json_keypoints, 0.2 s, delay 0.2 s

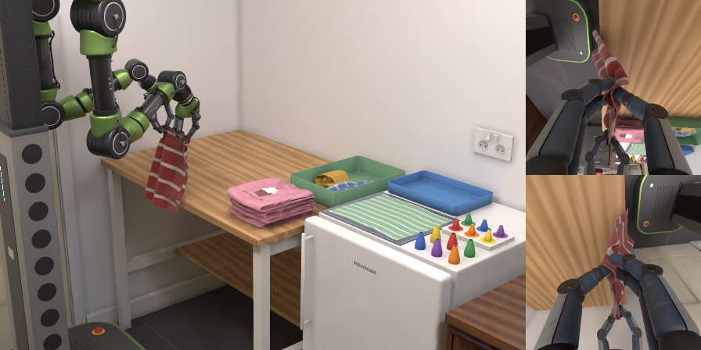R 455 -55 216, 0 21 -98, -100 0 0, 0, tips 0 -8 145, 12 3 147, -12 3 147. L 455 99 217, 0 -21 -98, 100 0 0, 0, tips 0 6 144, 12 -6 147, -12 -4 147. Base. Camera -856 -2229 956, 57 75 -33, 80 -61 0
{"right": {"points": [455.5, -79.9, 333.8, 465.1, -55.2, 216.4, 445.1, -55.3, 216.4], "thumb": [0.0, -8.2, 145.2], "index": [11.5, 3.2, 146.9], "middle": [-11.5, 3.3, 146.9]}, "left": {"points": [455.7, 124.2, 333.9, 465.3, 99.1, 216.5, 445.3, 99.1, 216.5], "thumb": [0.0, 6.2, 144.5], "index": [11.5, -6.1, 147.4], "middle": [-11.5, -4.3, 146.6]}, "base": [0.0, 0.0, 0.000]}

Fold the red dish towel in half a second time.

{"right": {"points": [530.9, -80.8, 300.7, 554.7, -55.9, 185.4, 534.8, -55.7, 183.1], "thumb": [0.0, 24.4, 122.9], "index": [11.5, -23.8, 130.3], "middle": [-11.5, -23.5, 130.4]}, "left": {"points": [531.8, 124.1, 301.1, 555.0, 99.1, 185.6, 535.1, 98.8, 183.4], "thumb": [0.0, -25.9, 122.8], "index": [11.5, 21.5, 130.7], "middle": [-11.5, 21.5, 131.2]}, "base": [-0.1, 0.0, 0.000]}
